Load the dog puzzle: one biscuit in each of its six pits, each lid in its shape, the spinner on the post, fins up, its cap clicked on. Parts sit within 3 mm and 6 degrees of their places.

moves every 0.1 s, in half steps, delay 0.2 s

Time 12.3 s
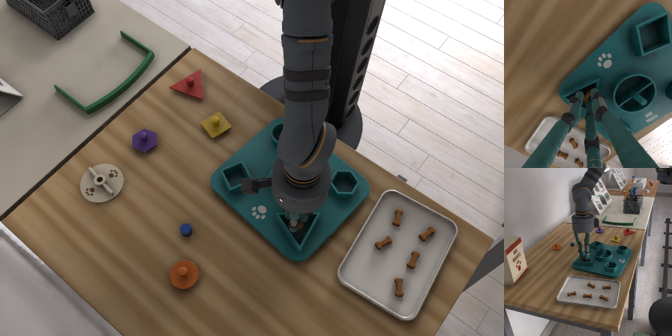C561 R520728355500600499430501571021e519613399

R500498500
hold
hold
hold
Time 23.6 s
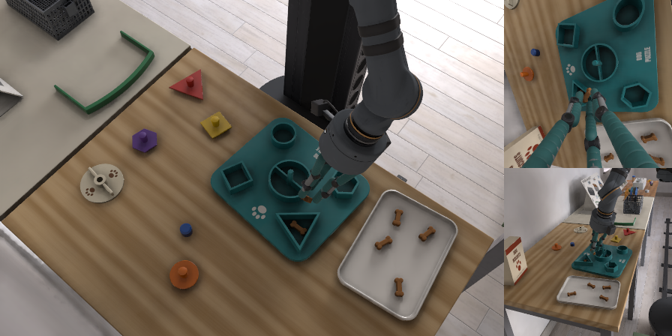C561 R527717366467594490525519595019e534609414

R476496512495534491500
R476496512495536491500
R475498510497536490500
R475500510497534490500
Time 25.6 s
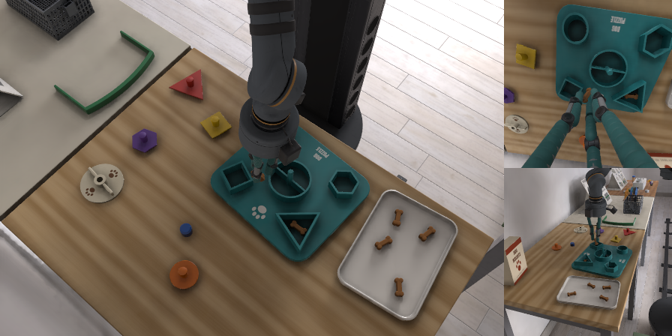C561 R503716377491600501599509510019e505605421

hold
hold
R487502506500514497500
R472504513498530494500
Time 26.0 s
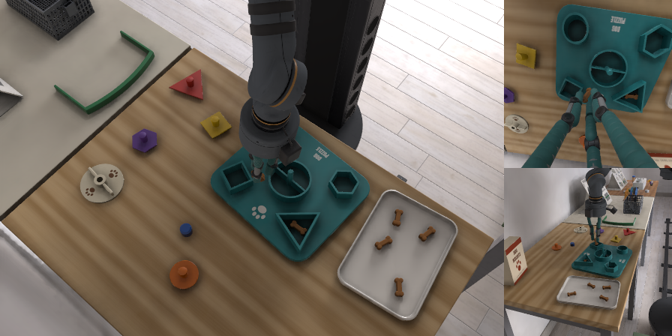C561 R503716377491600501599509510019e505605421

R464506517496536493500
R464506517496536493500
R467506517498536494500
R470506514498532494500
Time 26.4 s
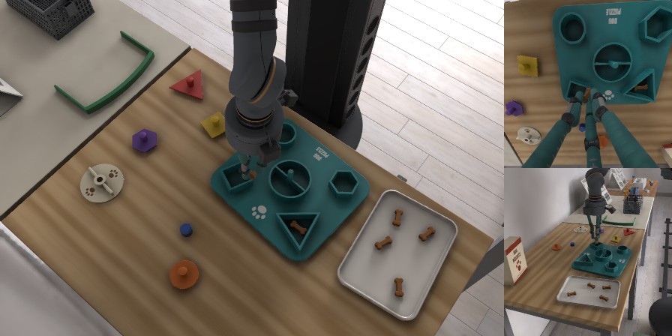C561 R497717380495600501599505489019e501605423

R475506510498526494500
R481504508499518496500
R491502505499510498500
hold
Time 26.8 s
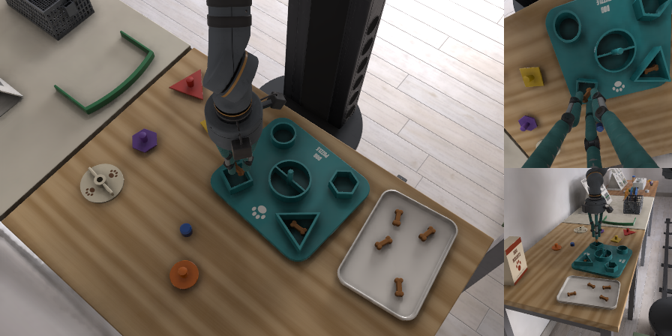C561 R491719383500600500594500467019e494605426

R500500500
hold
hold
hold
hold
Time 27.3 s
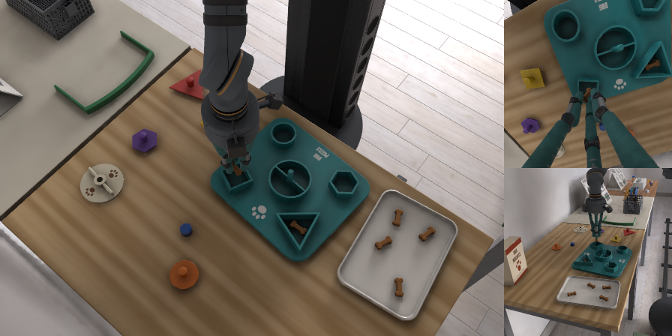C561 R490719383500600500593500464019e493605426

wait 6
R505514496
R509526495
R509530495
R505528496
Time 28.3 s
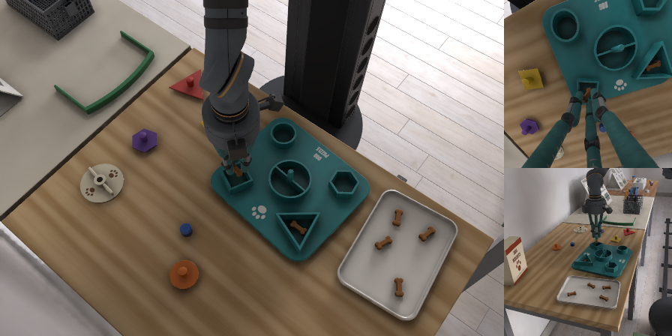C561 R491721383500600500593500464019e493606426

R503526497
R504524499
R503516500
R501506502500500500510
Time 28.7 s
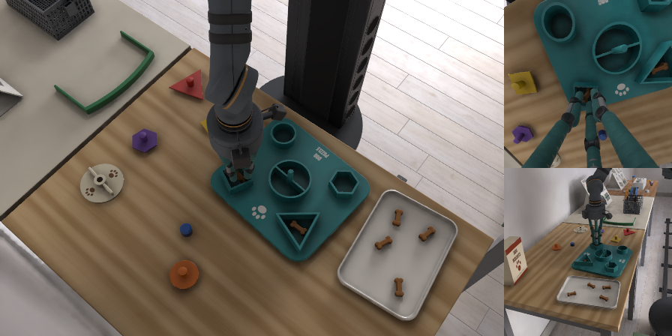C561 R492727382500600500593500464019e494610423

R503506500500500500504
hold
hold
hold
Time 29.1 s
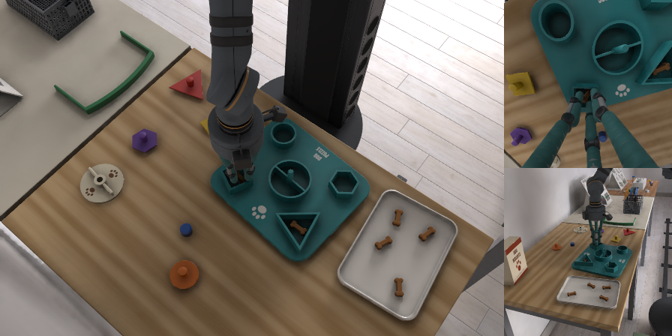C561 R492728382500600499593500464019e494611423

R500504500
hold
hold
R500500500
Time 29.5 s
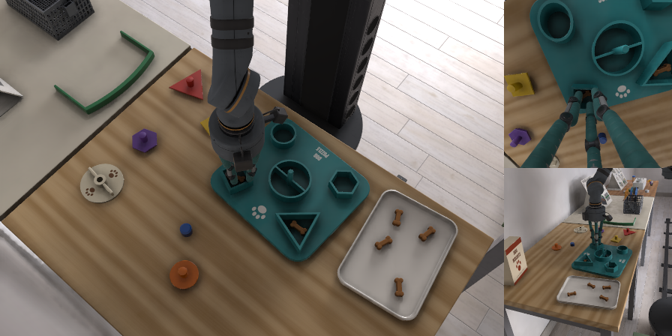C561 R492728382500600500593500465023e494612423

hold
hold
R504474499499500498531
R512452495497502497500
R531448487489510493500
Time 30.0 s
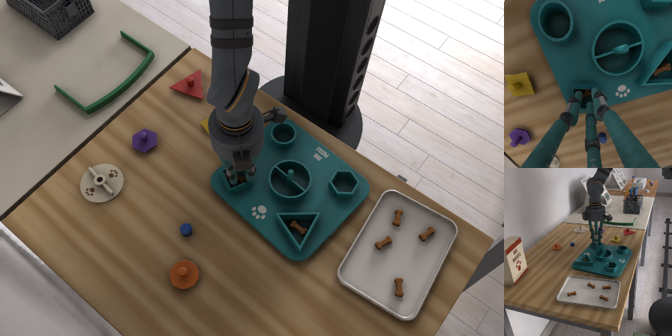C561 R492728382500600500593500464023e494612423

R554456474481518487500
R570462465477522485500
R580466462477522485500
R585476461480526485500e533494522
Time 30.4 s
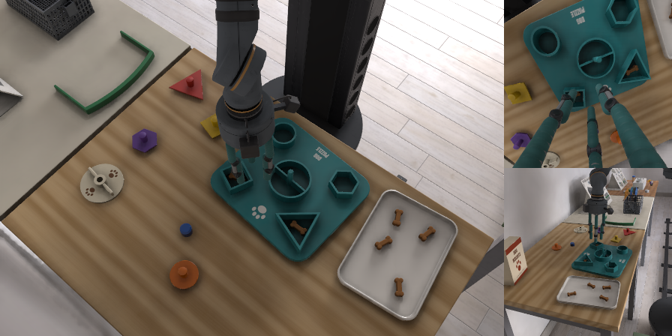C561 R500717378506599489589490456051e496604428

R585484461484528484500
R591492459486530483500
R595496455486530483500
R598500455485528482500
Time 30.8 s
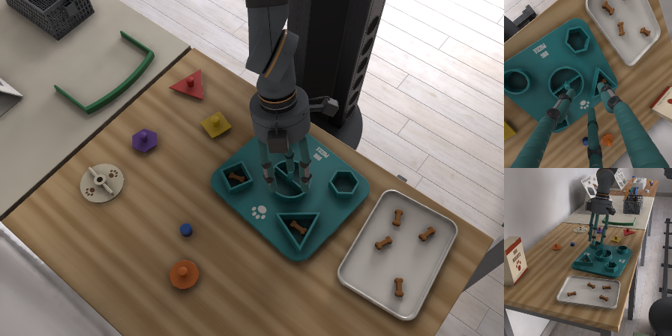C561 R519712369513596473577474442054e503602432

R596504457486526480500
R595514458488526479500
R591522456489524480500
R589534460492518481500
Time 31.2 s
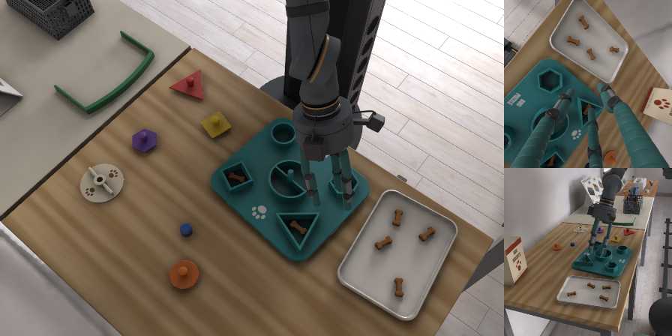C561 R540713360519590461559458431054e513604430

R582542464493514482500
R562540475494510487500
R542530481495506491500
R521516491
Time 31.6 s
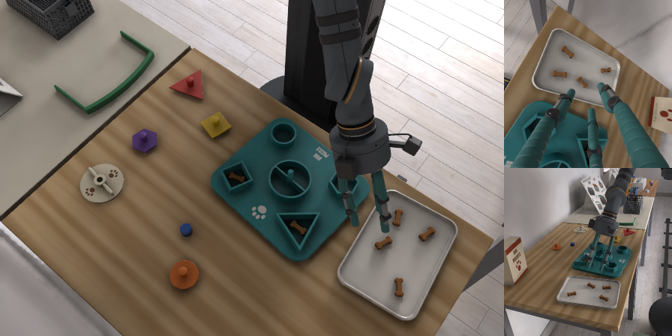C561 R558720351524585454542448426054e523615425

hold
hold
hold
R508518488499498498500
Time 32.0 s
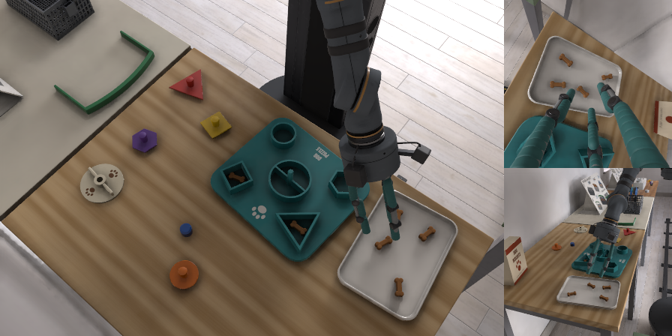C561 R562723350526584452539445426054e526620424

R515534480
R515536480500498500500
R512530483500498500500
R510526487
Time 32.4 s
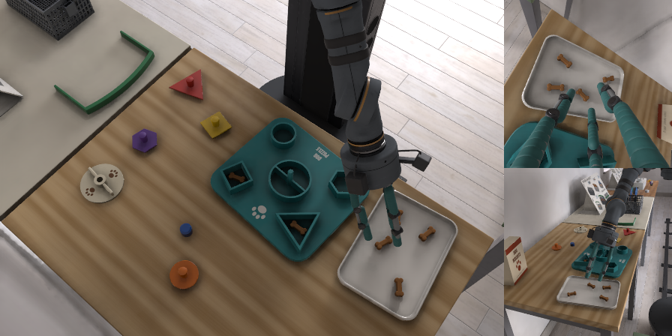C561 R564728347527583452540445427054e527625423

R507522489500500500460
R502514493500500500460
R502506496500500500460
R500502500500500500460
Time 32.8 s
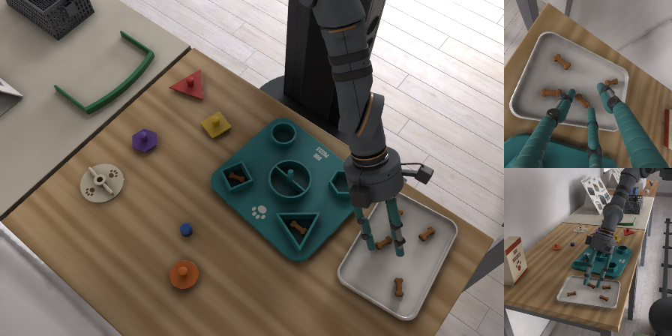C561 R566733344527584453540445427050e529631419

R500500500499500498460
R500500500499500498460
R498500501500500500460
R500500500
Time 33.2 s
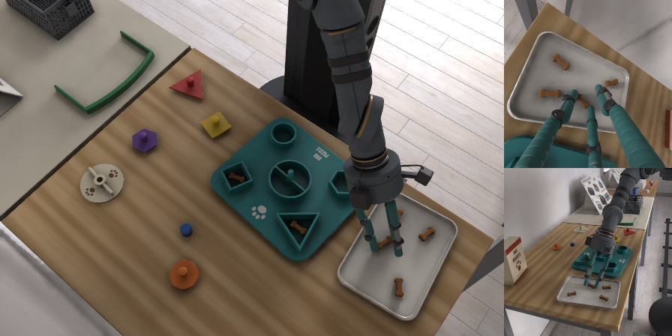C561 R566734344528583452540445427042e528632419

hold
hold
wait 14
R498474501
R494448505502504499500
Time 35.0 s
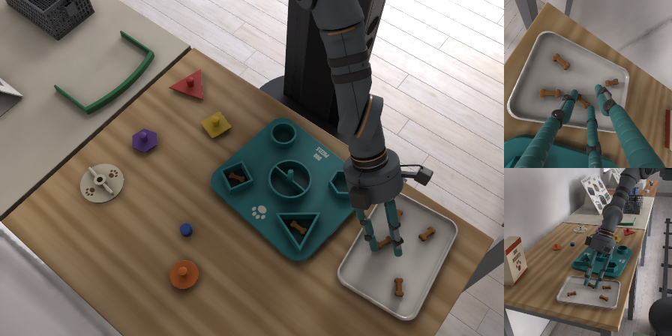C561 R566734344528584452540445427042e528632419

R482438515507514496500
R468442524514524491500
R459446529518530490500
R453452534519532492500
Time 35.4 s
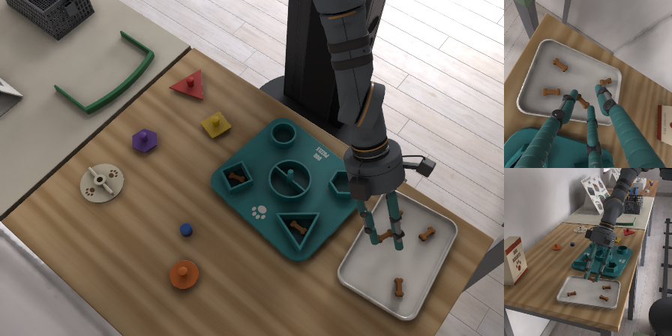C561 R564725346527584452536445424042e528622420

R454464535518532493500
R456478534519530495500
R459488532521530493500
R462494529521532493500
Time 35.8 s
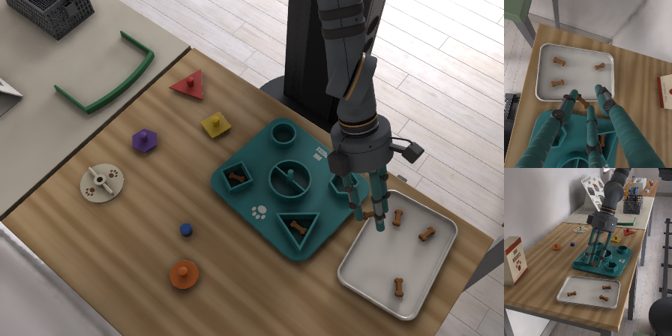C561 R555714352523587457513453413042e524606422

R463496528519532495500
R463498528519532498500e498470488
R462500529519532498500e497474487
R460502530519532498500
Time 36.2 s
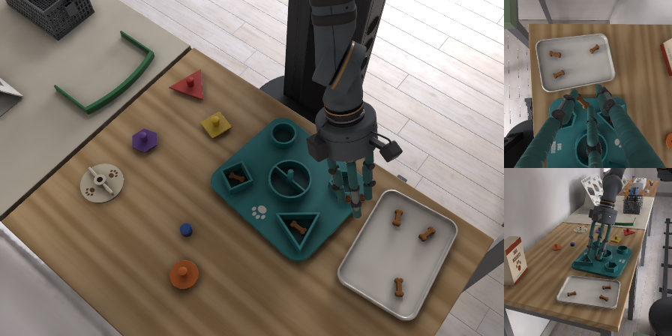C561 R546712359518592465490466407042e522598420

R460504530520532499500
R462506529520532502500
R465506529518532503500
R465508529517532504500
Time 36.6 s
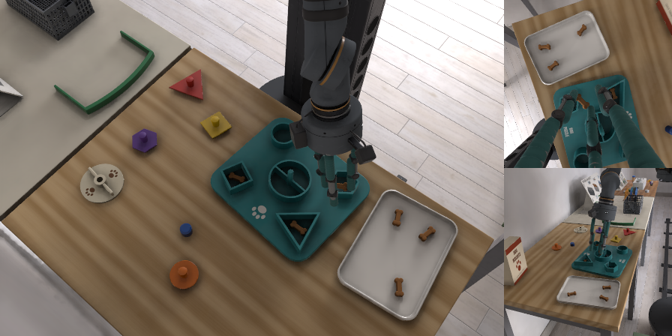C561 R538712365513596474467479408042e521593417

R459510532517532504500
R456512534518530503500
R451518535519528505500
R450522536521526506500
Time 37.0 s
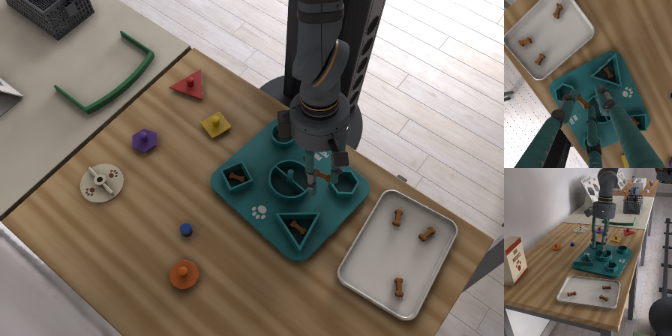C561 R530713372507598484446490416042e521590413

R462520529515522506500
R474516519511514504500
R486508511505506503500
hold
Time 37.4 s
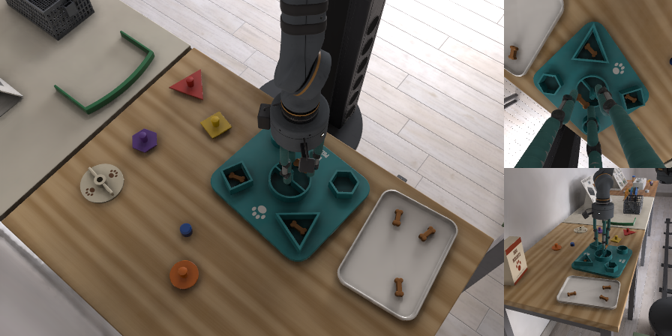C561 R520717379502600497431499428042e518592410

hold
hold
hold
hold
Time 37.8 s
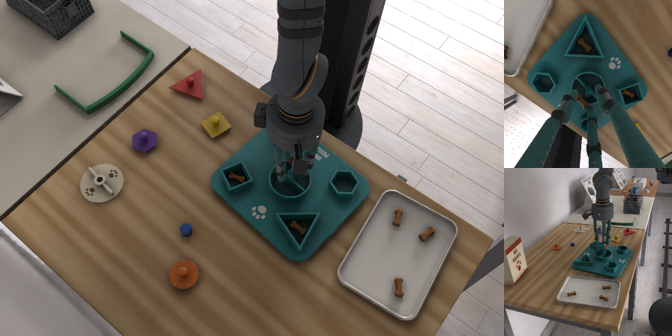C561 R518718380501600499429500430042e518593409

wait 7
R501520502
R503538500501502502500
R502542499
R502536499500500500500
